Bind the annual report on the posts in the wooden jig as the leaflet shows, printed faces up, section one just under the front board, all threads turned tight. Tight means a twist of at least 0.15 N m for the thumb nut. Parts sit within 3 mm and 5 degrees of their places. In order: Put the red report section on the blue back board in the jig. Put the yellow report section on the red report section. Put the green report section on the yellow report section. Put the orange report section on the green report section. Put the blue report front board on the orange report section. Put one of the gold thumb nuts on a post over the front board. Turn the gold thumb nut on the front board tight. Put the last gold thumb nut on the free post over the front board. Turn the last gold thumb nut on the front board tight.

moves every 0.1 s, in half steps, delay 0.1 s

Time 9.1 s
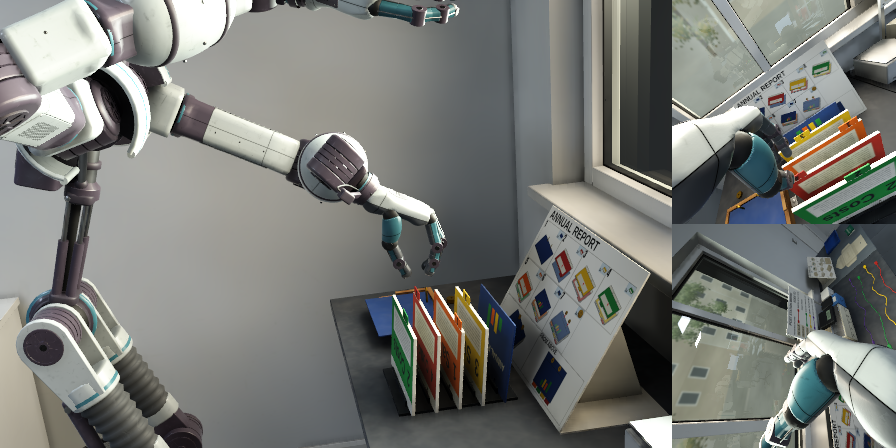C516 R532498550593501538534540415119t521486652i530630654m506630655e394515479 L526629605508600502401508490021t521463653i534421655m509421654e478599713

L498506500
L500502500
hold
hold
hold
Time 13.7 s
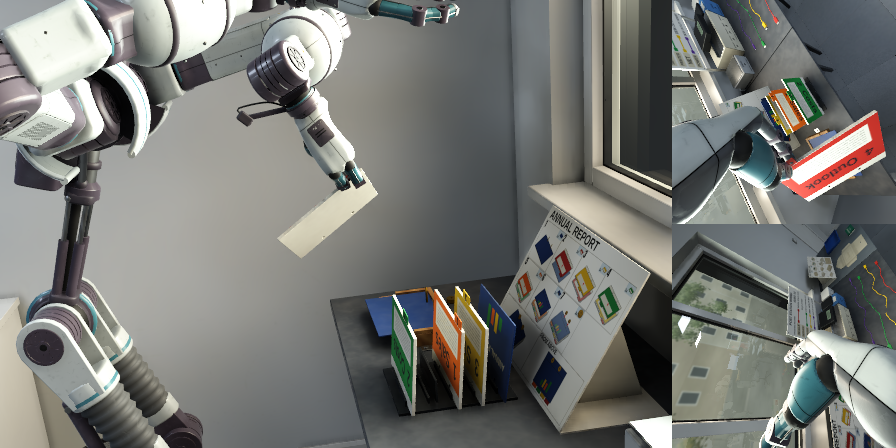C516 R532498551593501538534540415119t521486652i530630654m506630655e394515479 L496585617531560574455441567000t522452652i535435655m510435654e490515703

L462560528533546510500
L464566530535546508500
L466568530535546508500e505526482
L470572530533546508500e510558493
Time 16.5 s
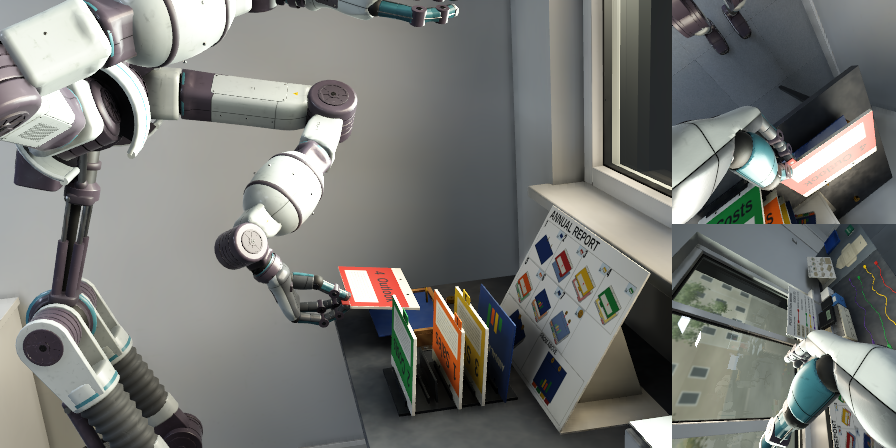C516 R532498550593501538534541415119t521486652i530630654m506630655e394515479 L488656637597523512524404489000t522452653i535435655m508435653e490567709

L544510506494502492500e483538551
L540510506496502494500e483538547
L532508504e486530535
L522506503t501476490i495515494m500507497e491522523
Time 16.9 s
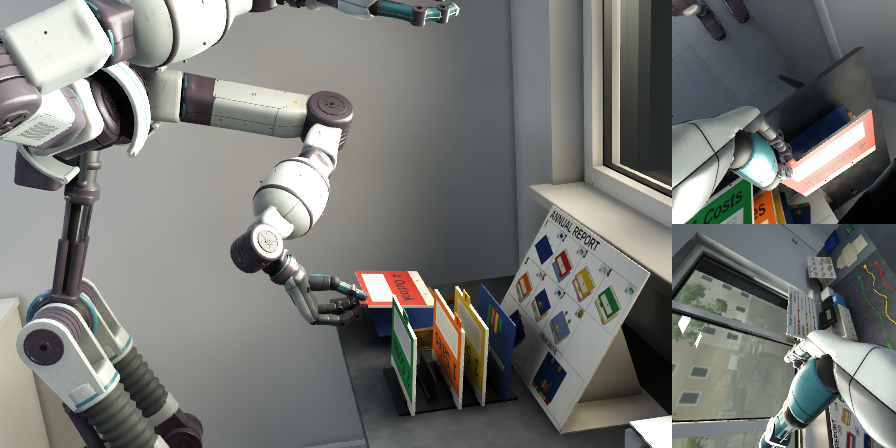C516 R532498551593501538534540415119t521486652i530630654m506630655e394515479 L497657638598518511519402494000t522452653i535435655m508435653e487575720

L512502499
hold
hold
L500500500
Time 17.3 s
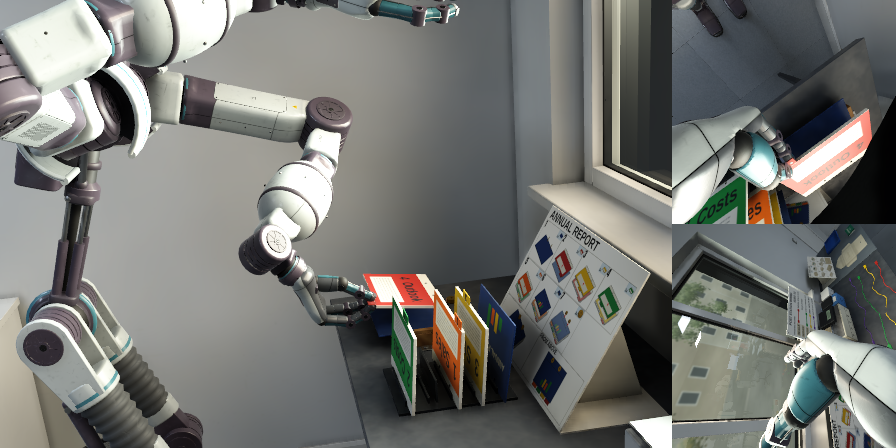C516 R532498550593501538534540415119t521486652i530630654m506630655e394515479 L501658639598518511519402494000t522452653i533434655m509435654e486578723

hold
hold
hold
Le504488494
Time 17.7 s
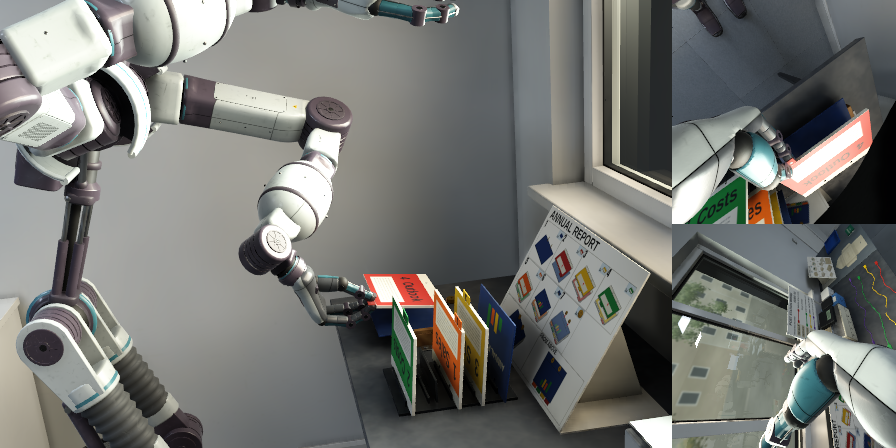C516 R532498550593501538534540415119t521486652i530630654m506630655e394515479 L501658639598518510519402494000t522452653i533434655m509435654e486578723

Le515464477
Le522444465
Le522440459
Le520438457
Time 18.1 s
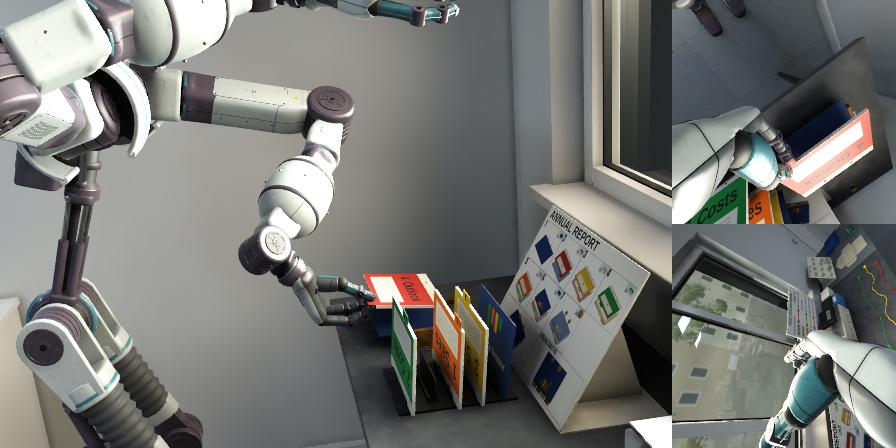C516 R532498551593501538534540415119t521486652i530630654m506630655e394515479 L501658639598518510518402494000t522452653i533434655m509435654e488571718

Le516442457
Le510462471
hold
hold
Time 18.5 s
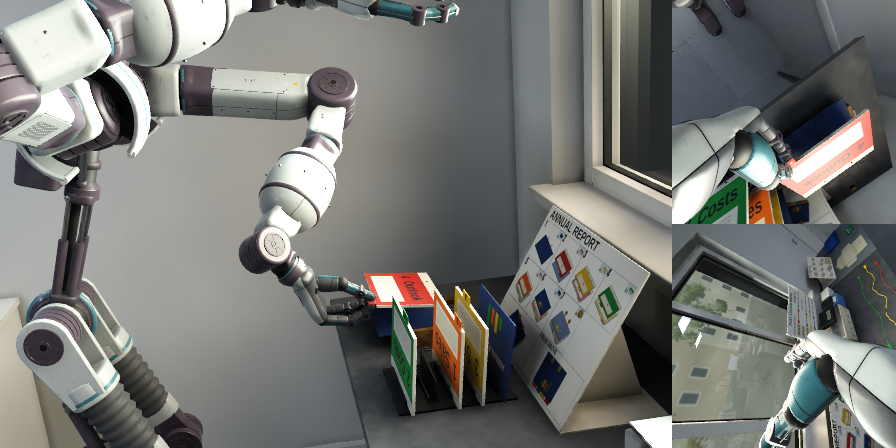C516 R532498550593501538534540415119t521486652i530630654m506630655e394515479 L501658638598518510518402494000t522452653i533435655m509435654e491560710

hold
hold
hold
L500502500502500500500e498510504
